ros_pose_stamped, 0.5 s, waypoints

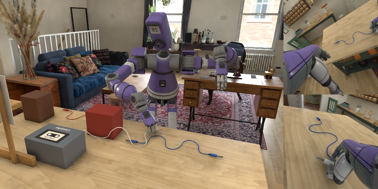R 615 -25 9, -12 24 -96, 89 45 0, 1, tips 18 34 106, 19 57 108, 6 43 71, -10 40 63. L 400 347 242, 0 0 -100, -100 0 0, 96, tips 15 12 123, 21 -106 124, 4 -106 125, -13 -107 122. Base. Camera 1744 35 646, -94 -11 -34, -12 99 0
right_pose: {position: {x: 0.6147, y: -0.0249, z: 0.0089}, orientation: {x: -0.519, y: -0.844, z: -0.070, w: 0.113}}
right_gripper: {position: 0.0005}
right_thumb: {thumb_x: 0.0179, thumb_y: 0.0344, thumb_z: 0.1058}
right_index: {index_x: 0.0190, index_y: 0.0567, index_z: 0.1077}
right_middle: {middle_x: 0.0064, middle_y: 0.0432, middle_z: 0.0708}
right_ring: {ring_x: -0.0099, ring_y: 0.0403, ring_z: 0.0630}
left_pose: {position: {x: 0.4003, y: 0.3467, z: 0.2422}, orientation: {x: 0.707, y: -0.707, z: 0.000, w: 0.000}}
left_gripper: {position: 0.0960}
left_thumb: {thumb_x: 0.0150, thumb_y: 0.0120, thumb_z: 0.1231}
left_index: {index_x: 0.0211, index_y: -0.1057, index_z: 0.1242}
left_middle: {middle_x: 0.0040, middle_y: -0.1062, middle_z: 0.1253}
left_ring: {ring_x: -0.0125, ring_y: -0.1069, ring_z: 0.1215}
base: {forward: 0.0000, left: 0.0000, turn_left: 0.000}

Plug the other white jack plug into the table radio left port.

right_pose: {position: {x: 0.6148, y: -0.0248, z: 0.0321}, orientation: {x: -0.519, y: -0.844, z: -0.070, w: 0.113}}
right_gripper: {position: 0.0008}
right_thumb: {thumb_x: 0.0200, thumb_y: 0.0549, thumb_z: 0.0932}
right_index: {index_x: 0.0229, index_y: 0.0371, index_z: 0.0931}
right_middle: {middle_x: 0.0064, middle_y: 0.0433, middle_z: 0.0654}
right_ring: {ring_x: -0.0099, ring_y: 0.0409, ring_z: 0.0575}
left_pose: {position: {x: 0.4005, y: 0.3465, z: 0.2421}, orientation: {x: 0.707, y: -0.707, z: 0.000, w: 0.000}}
base: {forward: -0.0006, left: 0.0002, turn_left: 0.000}
